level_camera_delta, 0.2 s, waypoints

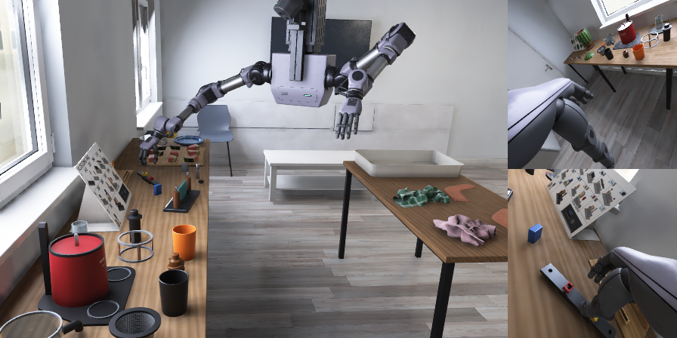R -527 639 2252, 1 100 0, -67 1 -74, 45, tips 15 17 124, 23 77 126, 5 77 126, -11 40 66, -27 38 59. L 359 337 1690, 0 100 0, 41 0 91, 96, tips 15 12 123, 26 -105 124, 5 -106 125, -16 -106 122, -40 -102 103. Base. Camera 743, 1 28 96, 100 -3 0

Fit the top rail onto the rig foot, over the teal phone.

R483533509500525501501t500500500i500500500m500500500r500500499l500500499 L500501500 B500500500
